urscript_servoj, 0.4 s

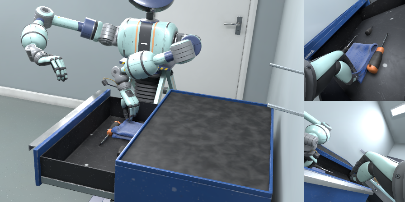R joints 127 61 -142 98 -151 -39 -114, 574 -217 227, 30 64 -71, 31 64 70, 0, tips 15 41 124, 22 51 126, 4 50 125, -12 51 122. L joints 101 10 -115 109 76 -98 154, 468 49 33, 0 0 -100, -58 -82 0, 0, tips 16 -39 123, 16 -56 124, 7 -44 65, -10 -41 58. Torso joints 322. Camera 1979 574 779, -89 -25 -38, -29 96 6
servoj([2.2091, 1.0640, -2.4813, 1.7143, -2.6393, -0.6720, -1.9909]) # right
rq_move(255) # right
set_thumb([0.015, 0.041, 0.124]) # right
set_index([0.022, 0.051, 0.126]) # right
set_middle([0.004, 0.050, 0.125]) # right
set_ring([-0.012, 0.051, 0.122]) # right
servoj([1.7673, 0.1668, -2.0121, 1.8992, 1.3192, -1.7061, 2.6834]) # left
rq_move(255) # left
set_thumb([0.016, -0.039, 0.123]) # left
set_index([0.016, -0.056, 0.124]) # left
set_middle([0.007, -0.044, 0.065]) # left
set_ring([-0.010, -0.041, 0.058]) # left
set_torso([0.322])

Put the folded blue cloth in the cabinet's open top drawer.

servoj([2.2095, 1.0631, -2.4808, 1.7156, -2.6389, -0.6699, -1.9910]) # right
set_thumb([0.015, 0.045, 0.123]) # right
set_index([0.020, 0.048, 0.124]) # right
set_middle([0.004, 0.050, 0.124]) # right
set_ring([-0.012, 0.052, 0.122]) # right
servoj([1.7716, 0.2131, -1.9867, 1.9097, 1.3360, -1.6744, 2.6460]) # left
set_thumb([0.016, -0.048, 0.120]) # left
set_index([0.017, -0.049, 0.121]) # left
set_middle([0.007, -0.045, 0.063]) # left
set_ring([-0.010, -0.043, 0.056]) # left
